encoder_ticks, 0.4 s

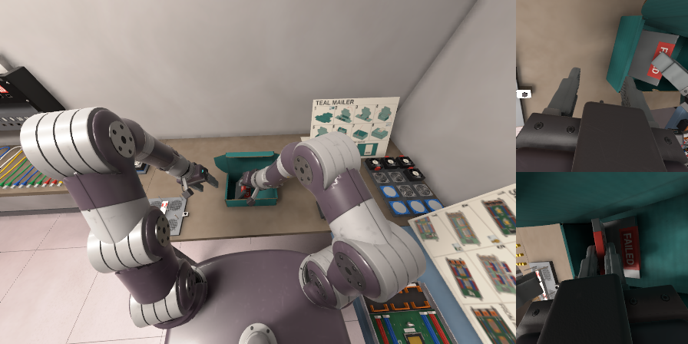R joints -20 0 54 99 120 20 -86, 442 19 918, 43 47 -77, -5 -84 -54, 13. L joints 8 25 -7 129 40 34 -43, 415 161 961, 14 -34 -93, -2 -94 34, 60. Torso joints 673. Base. Head -5 52. Camera 17 -6 1542, 61 -5 -79, -9 -100 0
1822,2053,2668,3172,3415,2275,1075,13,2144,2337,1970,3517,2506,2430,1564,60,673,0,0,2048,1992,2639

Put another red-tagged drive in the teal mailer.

1822,2053,2669,3172,3414,2275,1076,36,2144,2337,1969,3517,2506,2430,1564,60,673,0,0,2048,1992,2639
